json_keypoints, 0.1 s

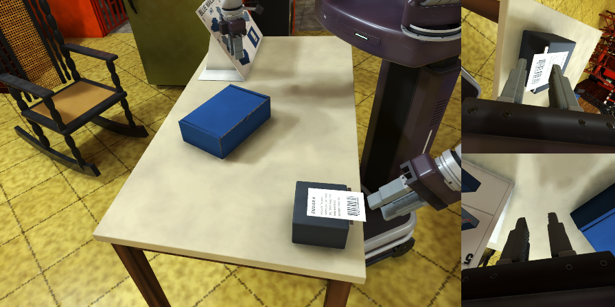R 360 -288 142, 0 0 -100, -1 100 0, 29. L 347 432 111, 63 -32 -70, 62 -33 71, 34. Base. Camera 713 731 634, -20 -73 -66, -93 35 -11
{"right": {"points": [359.9, -288.0, 262.5, 360.1, -312.5, 142.4, 359.6, -263.1, 142.5]}, "left": {"points": [270.9, 470.6, 195.0, 363.7, 423.0, 129.9, 330.3, 440.9, 91.5]}, "base": [0.0, 0.0, 0.000]}

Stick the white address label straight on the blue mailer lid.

{"left": {"points": [269.3, 465.9, 194.1, 360.0, 408.1, 134.4, 329.7, 427.4, 94.1]}, "base": [-0.1, -0.1, 0.001]}
